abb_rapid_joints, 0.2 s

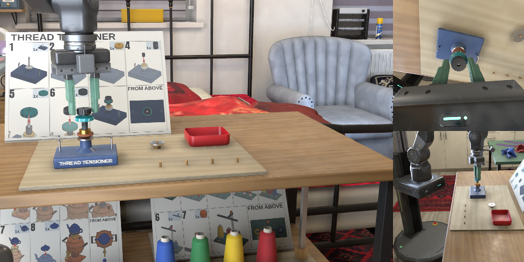R joints -11 32 91 0 57 138, 526 23 126, 0 0 -100, 80 -60 0, 36. Torso joints 416. Camera -282 -607 328, 88 40 -24, 42 -91 0
MoveAbsJ [-10.7,32.1,90.7,0.0,57.1,137.9], vmax, fine, tool0;
g_MoveTo 36.4;
Set_torso [415.7];

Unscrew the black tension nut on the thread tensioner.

MoveAbsJ [-10.7,32.0,90.7,0.0,57.2,162.9], vmax, fine, tool0;
